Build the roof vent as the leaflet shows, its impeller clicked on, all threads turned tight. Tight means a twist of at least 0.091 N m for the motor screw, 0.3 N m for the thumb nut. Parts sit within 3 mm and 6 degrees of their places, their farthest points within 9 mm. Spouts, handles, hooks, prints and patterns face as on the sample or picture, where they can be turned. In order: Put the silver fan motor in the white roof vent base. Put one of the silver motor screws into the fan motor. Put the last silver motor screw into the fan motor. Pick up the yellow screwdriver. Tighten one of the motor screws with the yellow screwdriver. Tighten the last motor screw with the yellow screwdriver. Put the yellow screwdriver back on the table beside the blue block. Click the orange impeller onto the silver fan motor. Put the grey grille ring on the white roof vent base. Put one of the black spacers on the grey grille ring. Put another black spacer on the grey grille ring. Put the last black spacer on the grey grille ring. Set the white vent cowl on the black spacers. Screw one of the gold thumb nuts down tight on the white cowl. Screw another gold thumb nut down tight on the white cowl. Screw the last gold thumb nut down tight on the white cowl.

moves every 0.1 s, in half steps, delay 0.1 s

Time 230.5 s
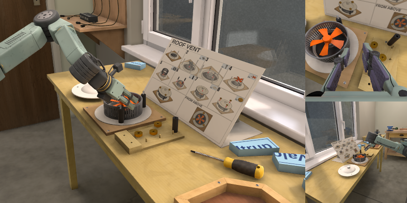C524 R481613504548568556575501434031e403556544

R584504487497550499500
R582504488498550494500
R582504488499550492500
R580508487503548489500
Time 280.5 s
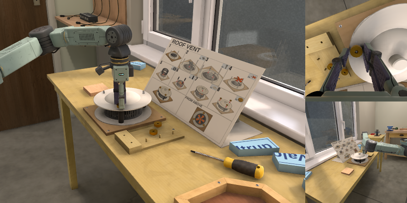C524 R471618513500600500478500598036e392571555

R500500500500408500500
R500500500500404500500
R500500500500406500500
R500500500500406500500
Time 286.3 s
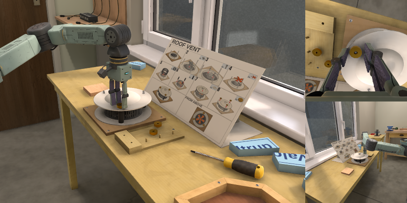C524 R470618513500600500431500572039e391568555

R534472495501426502500
R542488495501410502500
R546500493500402500500
R546508493499398498500
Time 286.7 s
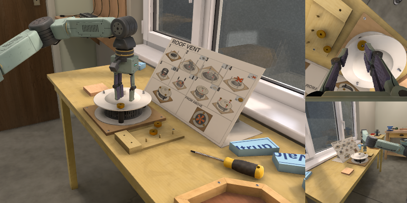C524 R476611512499600500409499542039e396562551

R546512493501400497500
R546514493502400499500
R546516493500398500500
R546518493499400498500
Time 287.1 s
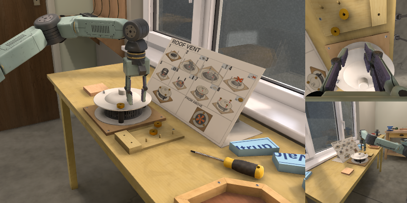C524 R487613511499600500409499459039e404559545

R544520494501402497500
R544524494502400499500
R546530493500398500500
R544540494499404498500
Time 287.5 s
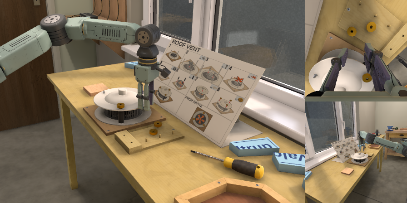C524 R496617509500600500453500412039e412558538

R541546495501414497500
R526544496502442499500
R512536498500470500500
R504522501
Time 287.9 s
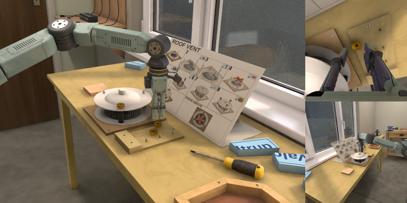C524 R505626508500600500518500402039e419562533

hold
hold
hold
R500514500
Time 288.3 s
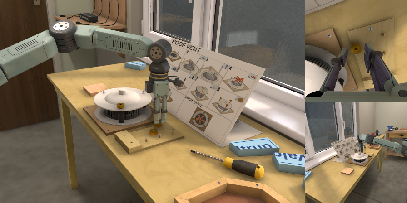C524 R506630508500600500526500403039e419563533

R498526501
R498528501
R500522500
hold
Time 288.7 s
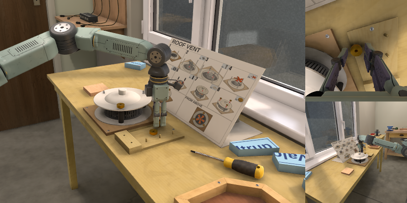C524 R505634508500600500526500403039e419565534

hold
hold
R500500500500500500477
hold
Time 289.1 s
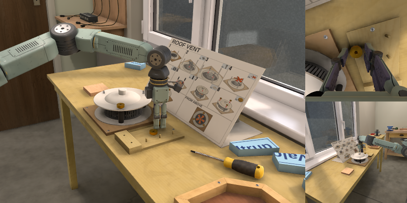C524 R506635508500600500526500403039e420566534

hold
hold
hold
hold
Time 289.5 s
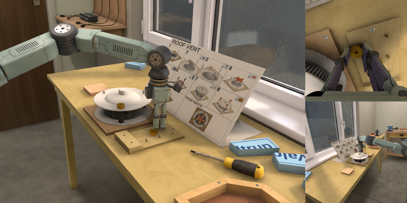C524 R506635508500600500526500403028e420566534

hold
hold
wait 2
R500484500
R499464503500496500500
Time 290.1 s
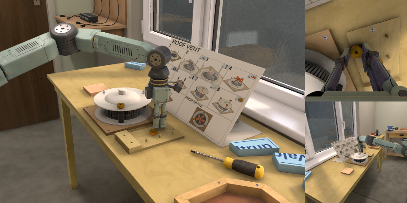C524 R506635508500600500526500403028e420566534

R496438508500484500500
R493422517500468500500
R488424533500440500500e479472507
R482440548500414500500e477492520
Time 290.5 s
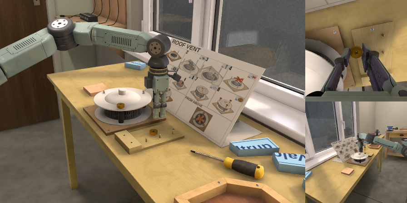C524 R505623510500600500537500407028e417560533

R481462557500400500500e474500525
R481478557500398500500
R480488555500396500500e475498521
R478490555501396502500e477502520
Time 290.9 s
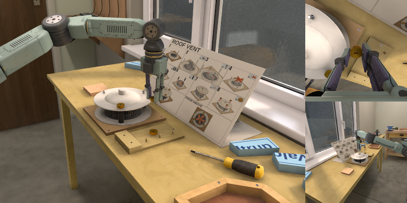C524 R501614521500600500588500453028e412558538

R479492557501398502500e476496516
R481490557500396500500
R480490555500394500500e476498516
R480492555500398500500e478504518
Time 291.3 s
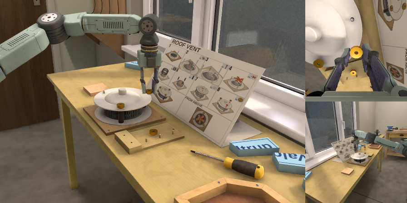C524 R496612534500600500595500530028e406557542

R479498559500396500500e478498516
R480502555500400500500
R487512538500430500500
R492520521501460502500
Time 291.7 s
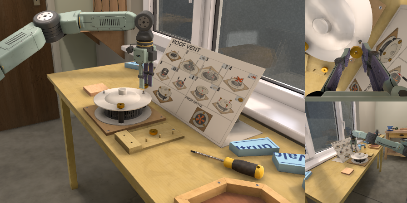C524 R492611545500600500555500584028e401556545

R497516509501482502500
hold
hold
R499502498
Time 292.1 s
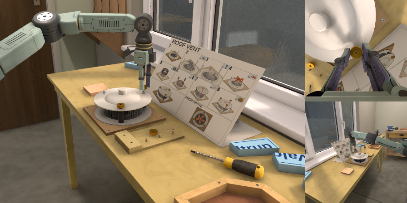C524 R491614549499600500530500595028e401557546

R499508498
R500512500
R500514500
R500514500
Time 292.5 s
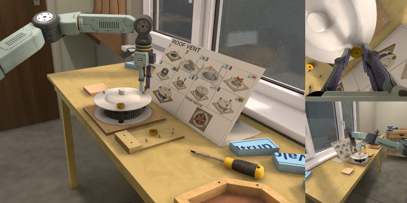C524 R491616549500600500530500595028e401557546

R500514500
hold
hold
hold
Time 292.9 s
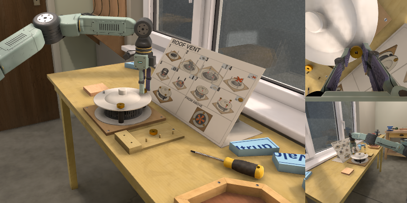C524 R491618549500600500530500595028e401558547

R500500500499546498500
R500500500499592498500
R500500500500608500500
R500500500500612500500
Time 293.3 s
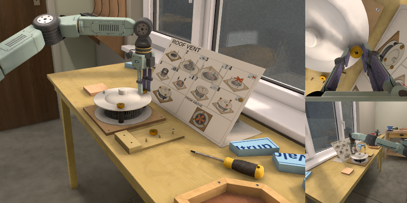C524 R491618549500600500568500574028e400560548

R500500500500612500500
R500500500500612500500
R500500500500610500500
R500500500500612500500
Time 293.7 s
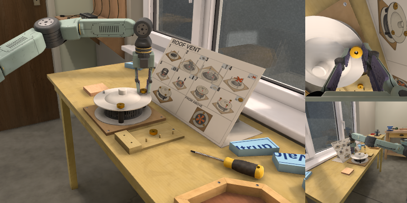C524 R491618549500600500600500499028e401563549

R500500500500610500500
R500500500500612500500
R500500500500612500500
R500500500500610500500
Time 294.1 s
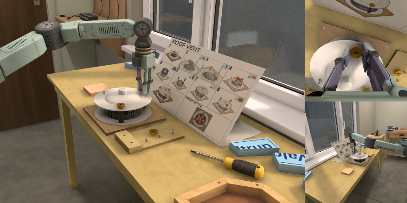C524 R491618549500600500566500425028e401566550

R500500500500612500500
R502500499500610500500
R502500499500612500500
R502500499500610500500
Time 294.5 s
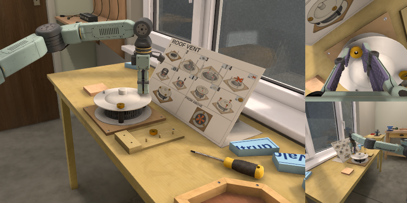C524 R491618549500600500489500401028e401568550

R502500499500612500500
R502500499500610500500
R502500499500610500500
R502500499500612500500
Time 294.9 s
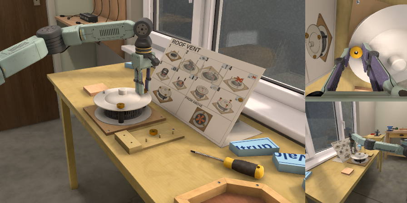C524 R491618549500600500426500433028e401570550

R502500499500612500500
R501500497500612500500
R499500498500610500500
R499500498500610500500
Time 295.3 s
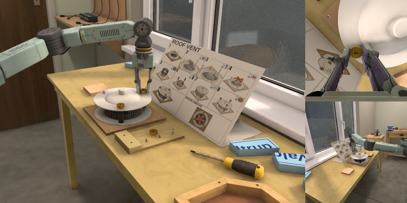C524 R491618549500600500402500520028e402572551

R499500498500612500500
R499500498500612500500
R499500498500612500500
R499500498500606500500
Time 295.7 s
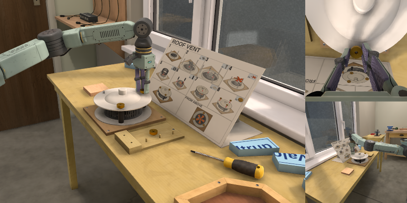C524 R491618549500600500449500586028e402573551

R499500498500566500500
hold
hold
hold
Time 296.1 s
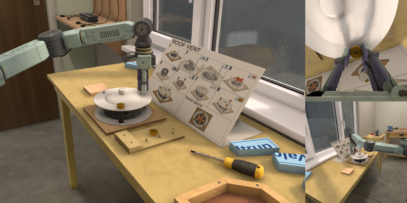C524 R491618549500600500487500599028e402574551

R500500500500500500510
R500500500500500500508
hold
hold
hold
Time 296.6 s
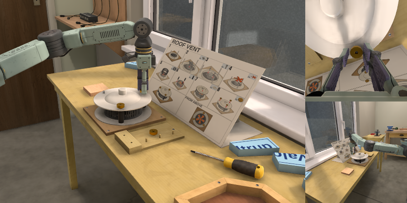C524 R491618549500600500487500599036e402574551

hold
R500498500500476500500
R500498500500434500500
R500500500500406500500
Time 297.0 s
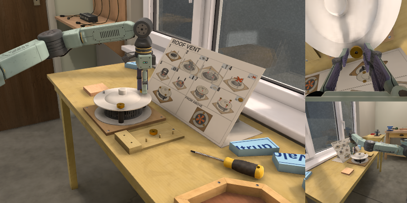C524 R491618549500600500473500596036e402574551

R500500500500398500500
R500500500500396500500
R500500500500396500500
R500500500500394500500e502502499
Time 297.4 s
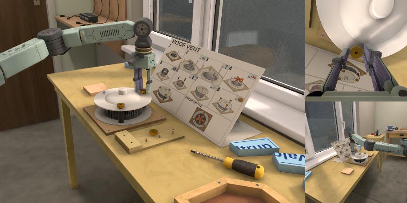C524 R491618549500600500420500559036e402572551

R501500502500394500500
R500500500500396500500
R500500500500398500500
R500500500500394500500
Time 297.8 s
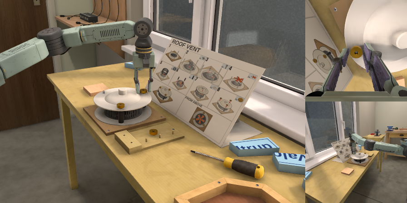C524 R491618549500600500403500475036e402572551

R501500502500394500500
R500500500500394500500
R500500500500396500500
R500500500500396500500
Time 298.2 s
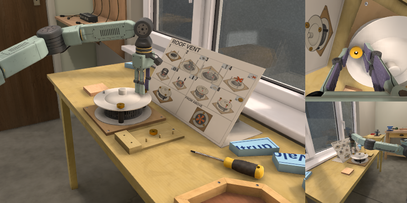C524 R491618549500600500441500419036e402570550

R500500500500394500500
R498500501500394500500
R498498501500394500500
R500500500502396499500
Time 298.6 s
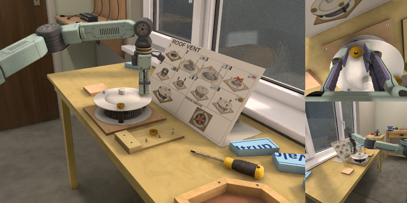C524 R491618549500600500526500403036e401568550

R500500500500396500500
R500500500500396500500
R500500500500394500500
R499500498500394500500
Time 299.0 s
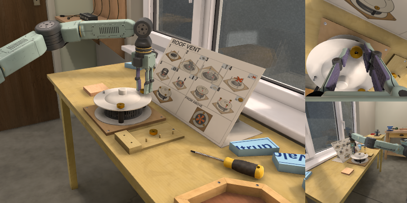C524 R491618549500600500587500450036e401566549

R500500500500396500500
R500500500500396500500
R500498500500396500500
R500500500500394500500
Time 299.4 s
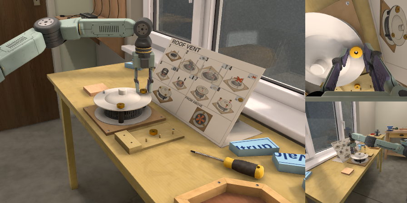C524 R491618549500600500597500525036e401563549

R500500500500394500500
R500500500500396500500
R502500499500396500500
R500500500500418500500
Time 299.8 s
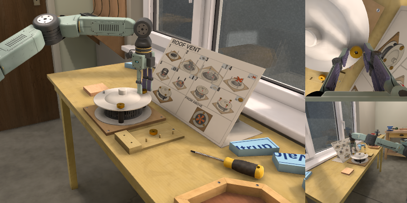C524 R491618549500600500550500586036e400559547

R500500500500460500500
hold
hold
R499500498500500500480
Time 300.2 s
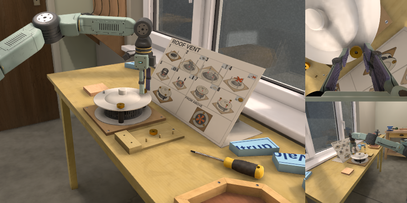C524 R491618549500600500525500597036e400558547

hold
hold
hold
hold
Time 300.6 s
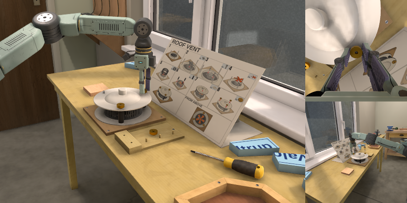C524 R491618549500600500524500597029e400558547

hold
R500498500500508500500
R500500500500544500500
R500500500500584500500
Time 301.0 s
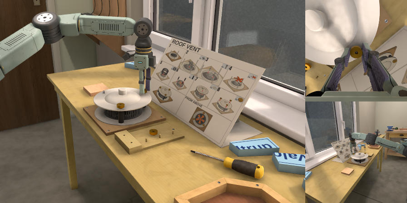C524 R491618549500600500530500595028e400558547

R500500500500602500500
R500500500500604500500
R500500500500606500500
R500500500500606500500
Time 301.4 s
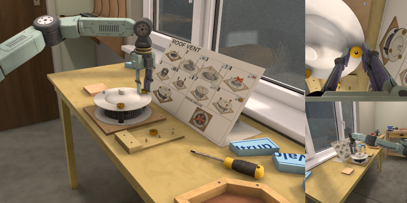C524 R491618549500600500588500548028e400561548

R500500500500606500500
R500500500500608500500
R500500500500606500500
R500500500500606500500
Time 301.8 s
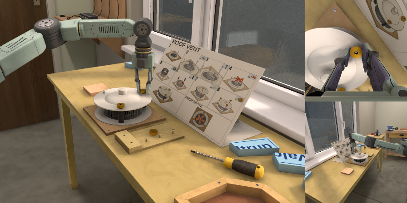C524 R491618549500600500598500481028e400564549

R500500500500604500500
R500500500500606500500
R500500500500606500500
R500498500500606500500
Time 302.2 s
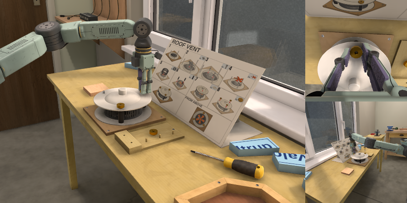C524 R491618549500600500547500412028e401566550

R500500500500608500500
R500500500500606500500
R500500500500606500500
R500500500500608500500
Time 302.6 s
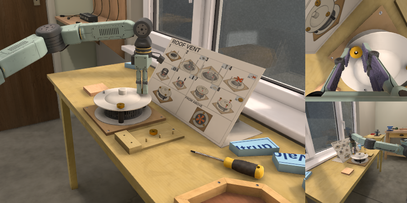C524 R491618549500600500470500405028e401569550

R500500500500608500500
R500500500500606500500
R500500500500604500500
R500500500500606500500
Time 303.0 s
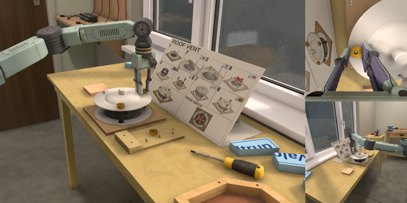C524 R491618549500600500410500456028e401571551

R500500500500606500500
R500500500500606500500
R500500500500604500500
R500500500500606500500
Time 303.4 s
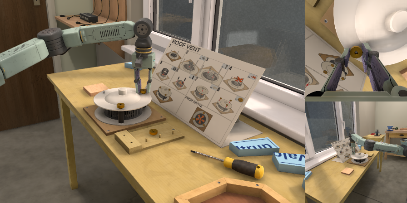C524 R491618549500600500405500532028e402572551

R500500500500608500500
R500500500500606500500
R500500500500608500500
R500500500500600500500
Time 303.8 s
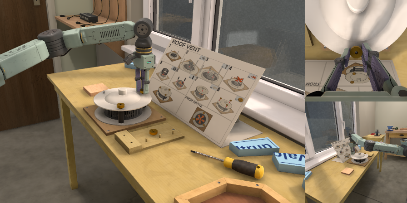C524 R491618549500600500457500590028e402573551

R500500500500564500500
hold
hold
hold
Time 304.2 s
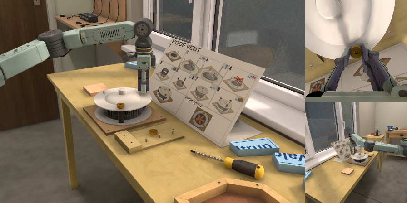C524 R491618549500600500493500600028e402574551

R500500500500500500510
R500500500500500500508
hold
hold
R500498500500476500500
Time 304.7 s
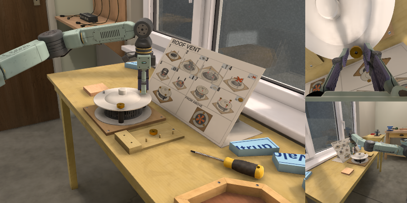C524 R491618549500600500493500600036e402574551

R500498500500434500500
R500500500500404500500
R500500500500396500500
R500500500500396500500e498500501
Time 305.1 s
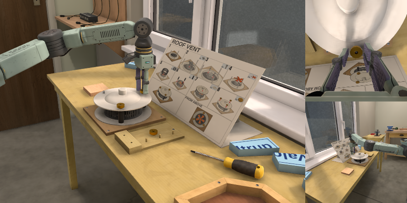C524 R491618549500600500453500588036e402573551

R500500500500394500500
R500502500500394500500
R500500500500396500500
R502500499500394500500
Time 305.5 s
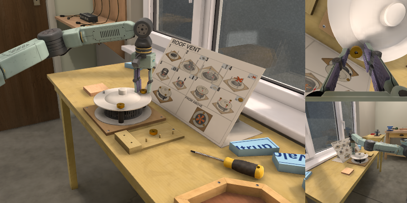C524 R491618549500600500404500528036e402573551

R502502499500392500500
R500500500500396500500
R498500501500394500500
R500498500500392500500
